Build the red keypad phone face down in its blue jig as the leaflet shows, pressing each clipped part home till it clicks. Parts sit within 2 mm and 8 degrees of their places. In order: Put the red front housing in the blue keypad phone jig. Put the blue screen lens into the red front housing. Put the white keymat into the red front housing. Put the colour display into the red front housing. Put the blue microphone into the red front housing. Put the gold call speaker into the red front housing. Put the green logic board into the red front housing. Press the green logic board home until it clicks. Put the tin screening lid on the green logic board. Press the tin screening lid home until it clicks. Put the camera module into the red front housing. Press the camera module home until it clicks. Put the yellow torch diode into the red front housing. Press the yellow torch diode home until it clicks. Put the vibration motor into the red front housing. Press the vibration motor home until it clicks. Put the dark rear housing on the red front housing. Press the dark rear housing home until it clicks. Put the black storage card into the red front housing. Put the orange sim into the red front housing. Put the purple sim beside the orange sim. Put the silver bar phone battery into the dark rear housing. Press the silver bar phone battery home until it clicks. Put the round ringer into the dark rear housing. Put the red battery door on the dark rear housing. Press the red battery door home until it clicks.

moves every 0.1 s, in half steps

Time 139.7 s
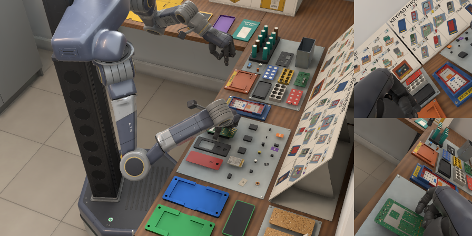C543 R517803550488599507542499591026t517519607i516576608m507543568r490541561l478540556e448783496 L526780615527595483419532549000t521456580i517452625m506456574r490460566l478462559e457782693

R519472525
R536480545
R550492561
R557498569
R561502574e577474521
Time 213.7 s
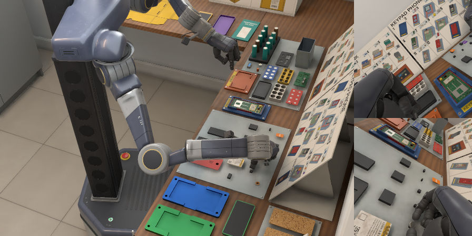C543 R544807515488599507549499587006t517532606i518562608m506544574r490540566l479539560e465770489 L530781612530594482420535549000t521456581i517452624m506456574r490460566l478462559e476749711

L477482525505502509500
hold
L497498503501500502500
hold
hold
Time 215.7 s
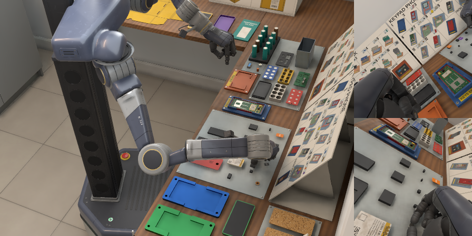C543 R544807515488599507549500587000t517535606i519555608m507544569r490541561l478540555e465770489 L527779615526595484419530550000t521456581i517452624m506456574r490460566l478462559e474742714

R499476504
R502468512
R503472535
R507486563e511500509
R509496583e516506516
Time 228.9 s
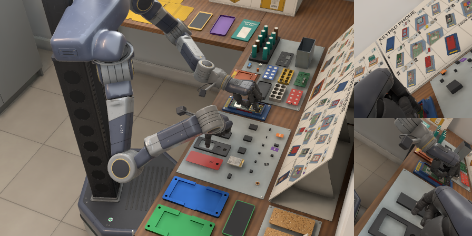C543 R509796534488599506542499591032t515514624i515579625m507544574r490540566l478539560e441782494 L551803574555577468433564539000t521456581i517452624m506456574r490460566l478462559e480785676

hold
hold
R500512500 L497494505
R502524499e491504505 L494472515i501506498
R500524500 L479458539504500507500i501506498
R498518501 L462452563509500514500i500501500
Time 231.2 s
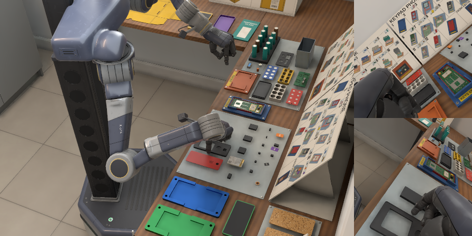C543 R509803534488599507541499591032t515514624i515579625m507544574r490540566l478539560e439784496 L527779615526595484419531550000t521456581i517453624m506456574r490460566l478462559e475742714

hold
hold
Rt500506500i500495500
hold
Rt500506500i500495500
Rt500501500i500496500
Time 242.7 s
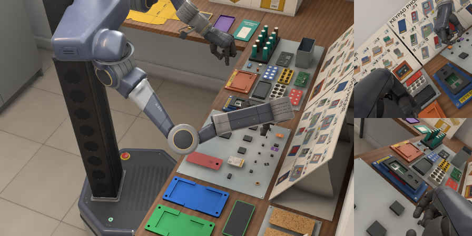C543 R552798543483599505517498598009t517530607i518566608m506544574r490540566l478539559e486761499 L527780613528594483419533549000t521456581i517453624m506456574r490460566l478462559e475745713

R503500446499488498500t500498499i501495498m500500498r500500498l501500499 L526522447491498486500
R505500447499490498500t501502500i500498500m500500501r500500501l501500500 L537528428487498481500
R505500447499490498500t501503501m500500501r500500501 L540534419486498477500e520600428
R504500448499490498500t500503501r500500501l500500501 L539536417487498475500e510594423
R504500448497490499500t500502499i500497499m500500499r500500499l500500499 L536534420488498477500e497586423
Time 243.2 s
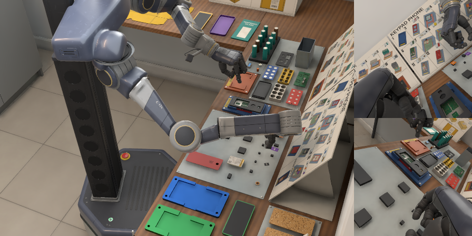C543 R554799528485599503507498600008t518530607i518563608m506544574r490540566l479539560e488756497 L538788594544586474426551544000t521456581i517453624m506456574r490460566l478462559e481769696

R502500449497488499500t500502500i500499500m499500500r499500500l500499500 L533532430487498479500e486574429
R502502451499488498500t500502499i500497499m500500499r500500499 L525530449490498484500e482554447
R505504452499488498500t500500501i500501500m500500501r500500501l500500501 L514530468494500489500e484536465
R503514459i500501500 L507532483e485522480
R500520468t500499500 L504532492
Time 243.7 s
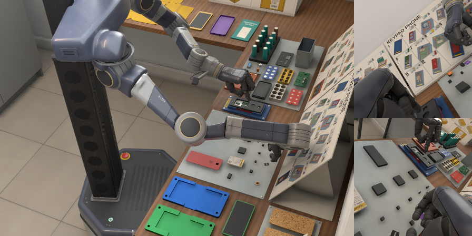C543 R556800514486599501497498600006t517532607i518562607m506543574r490540566l479539560e493749498 L544797581554578469433562539000t521456581i517453624m506456574r490460566l478462559e477782683

R499514484 L502520499
R499504496
hold
hold
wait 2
R497498503
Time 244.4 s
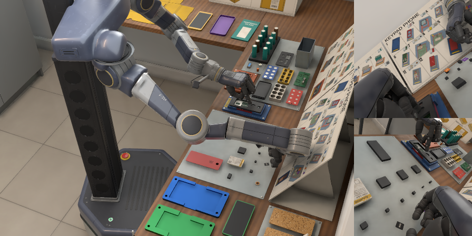C543 R556803512486599501497499600006t517531606i518562607m506543574r490540567l479539560e493749499 L545799581554578469433563539000t521456581i517453624m506456574r490460566l478462559e476783683

hold
hold
hold
L497486503
L496476506
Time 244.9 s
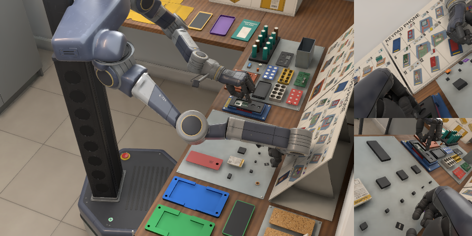C543 R556803512486599501497499600006t517531606i518562607m506543574r490540567l479539560e493749499 L545797581554578469433563539000t521456581i517453624m506456574r490460566l478462559e476783683

L496486506499500498500
L497502503
L497516499
L499522496
hold
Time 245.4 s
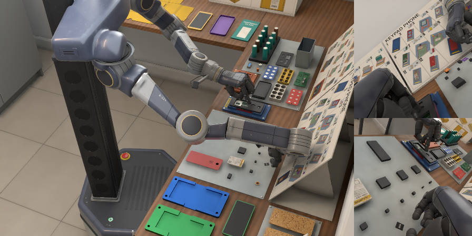C543 R556803512486599501497499600006t517531606i518562607m506543574r490540567l479539560e493749499 L544800581555578468433563539000t521456581i517453624m506456574r490460566l478462559e475784683

L498504501
hold
hold
hold
L499504503
L499510503
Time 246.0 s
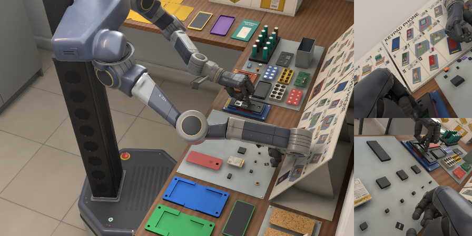C543 R556803512486599501497499600006t517531606i518562607m506543574r490540567l479539560e493749499 L544801581555578468433563539000t521456581i517453624m506456574r490460566l478462559e474784683

L498512501
L498514501
L498518501i500499500
L500520500
L503522501
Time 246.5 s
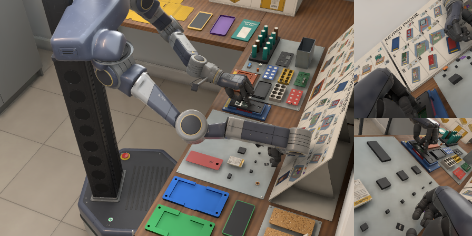C543 R555802512486599501497499600006t517531606i518562607m506543574r490540567l479539560e493749499 L544802581556577468434564539000t521456581i517450625m506456574r490460566l478462559e472785682

L503524501
L502524499
L504524499i500502499
hold
Li501503499
Li501504499
L504524501
hold
R500502500 L504522499i501505498
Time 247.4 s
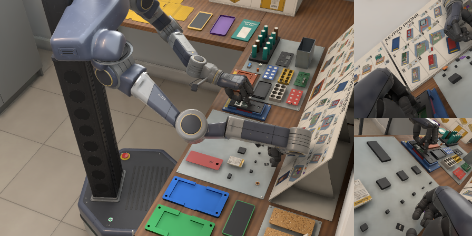C543 R555802513486599501497499600006t517531606i518562607m506543574r490540567l479539560e494749499 L544802581556576467434565538000t521456581i517449626m506456574r490460566l478462559e471785683

R494512500 L503506501i501506498
R485522501 L501486508
R483524499 L493468528505500509500i500504498
R485518501 L477454550509500514500i500504498
R491514503 L463448565510500518500i499500500
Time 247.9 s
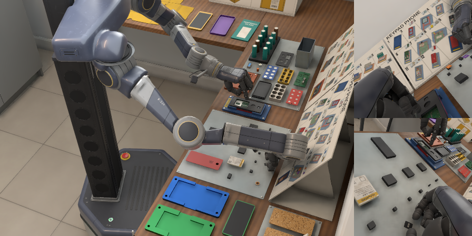C543 R553807512486599501498499600006t517531606i518562607m506543574r490540567l479539560e490753498 L542797587551581470430559541000t521456581i518454623m506456574r490460566l478462559e476779689

R494514502 L461448572513502521500i500501500e528414571
L462450574514502523500e526402571
R498502501 L463450572513502521500i500499501e514398567
L464452567513502521500
L466456562513502519500i500498501
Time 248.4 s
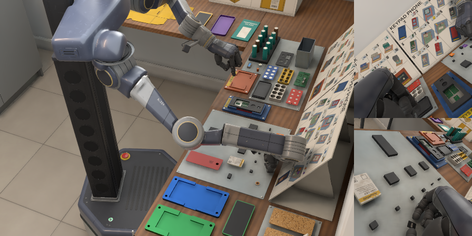C543 R553809512486599501497499600006t518531606i518562607m506543574r490540567l479539560e490754498 L531784607534592480421539547000t521456581i517453624m506456574r490460566l478462559e479754707

L472466549510502516500
Rt500500501 L480476534506500511500
L489488516
L496496506
hold
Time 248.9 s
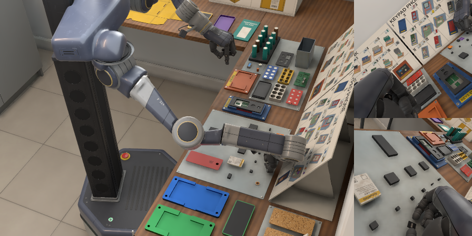C543 R553809512486599501497499600006t518532606i518562607m506543574r490540567l479539560e490754498 L527778615526595484419531549000t521456581i518452625m506456574r490460566l478462559e475742714

hold
Rt500504500i500496500
Rt500505500
Ri501495500
Ri501495500
Ri501495500
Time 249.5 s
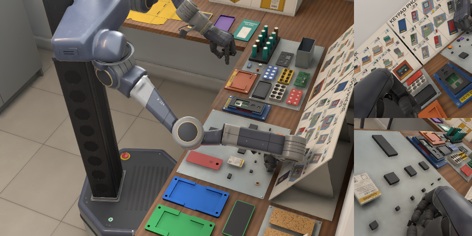C543 R553809512486599501497499600000t518536606i519558608m506543574r490540567l479539560e490754498 L527778615526595484419531549000t521456581i518452625m506456574r490460566l478462559e476742714

Rt500498499i500499499r500500499l500500499
Rt500500498i500498498m500500497r500500497l500500497
hold
Rt500503499i500497499m500500497r500500497
Rm500500497r500500497l501501498
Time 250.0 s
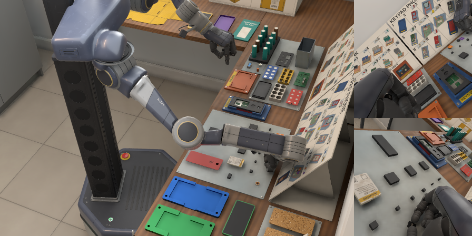C543 R553809512486599501497499600001t518535606i519557607m506543572r490540564l478539557e490754498 L527778615526595484419531549000t521456581i518452625m506456574r490460566l478462559e476742714

Rm500500497r500500497l501501498
R498498501m500500497l501501498
R498490501m500500497r500501498l500500498
R496480501
R496466506
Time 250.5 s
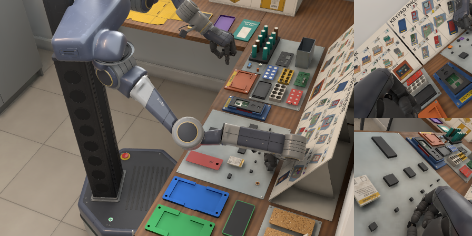C543 R552807513486599501498499600001t517535606i519557608m506544567r490541560l479540554e490753497 L527778615526595484419531549000t521456581i518452625m506456574r490460566l478462559e476742714

R494460515
R489470542500508500500e481512487
R481484574500516500500e466534488
R474494593500520500500e463548496
R473498600500522500500e465550503
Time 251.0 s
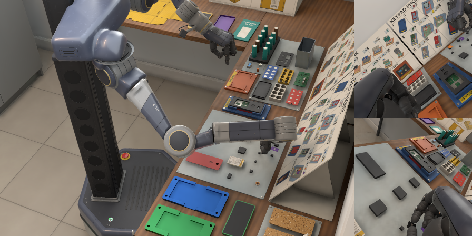C543 R549801527486599501507500600000t517535606i519556608m506544567r490541560l479540554e483760494 L527778615526595484419531549000t521456581i518452625m506456574r490460566l478462559e475742714

R474500604502524499500e472548510
R474500604502524499500e476544517
R474500604502524499500e482538521
R474500604500524500500e486532522
R474502604500524500500e493530523
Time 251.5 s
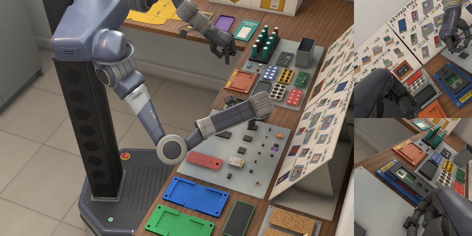C543 R543801555487599504529500596000t517535606i519556608m506544567r490541560l479540554e476771499 L527778615526595484419531549000t521456581i518452625m506456574r490460566l478462559e476742714

R474502604502522499500e496526527
R473500600502522499500
R475500595502522499500
R479504577500518500500
R485506556500512500500
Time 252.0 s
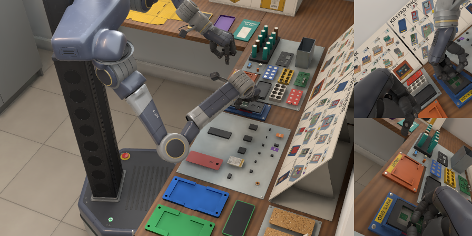C543 R536802581488599507547500588000t517535606i519556608m506544567r490541560l479540554e477777506 L527778615526595484419531549000t521456581i518452625m506456574r490460566l478462559e476742714

R491504529
hold
hold
hold
hold
